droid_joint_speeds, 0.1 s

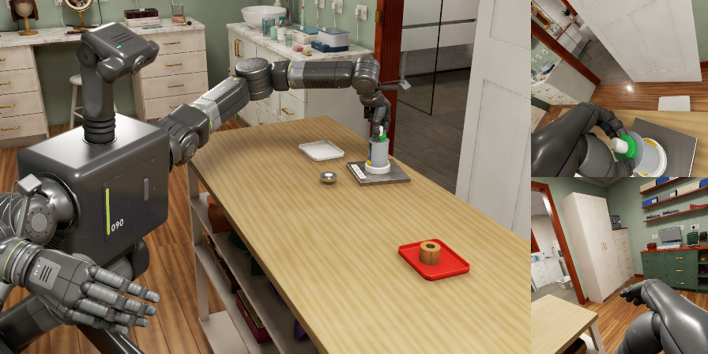R joints 18 52 43 142 -105 83 -111, 391 -303 227, 50 65 -58, 87 -42 28, 96, tips 15 -12 123, 21 106 124, 4 106 125, -13 107 122, -28 104 102. L joints -9 105 17 74 68 -87 80, 403 718 127, 0 -1 -100, 2 -100 1, 29, tips 17 -23 124, 23 -68 125, 6 -67 125, -9 -40 61, -20 -39 55. Torso joints 194. Base. Camera 888 -785 699, -46 79 -41, 87 49 -2

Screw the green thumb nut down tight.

[0.00, -0.01, 0.00, 0.00, 0.00, 0.00, -0.01, 0.00, 0.000, 0.000, 0.000, 0.000, 0.000, 0.000, 0.000, 0.000, 0.000, 0.000, 0.000, 0.000, 0.000, 0.000, 0.000, 1.31, -1.19, 0.29, 0.13, -0.71, -0.08, -2.46, 0.85, 0.000, 0.000, 0.000, 0.000, 0.000, 0.000, 0.000, 0.000, 0.000, 0.001, 0.001, -0.015, 0.000, 0.000, 0.000, 0.001, 0.000, 0.000, 0.00]
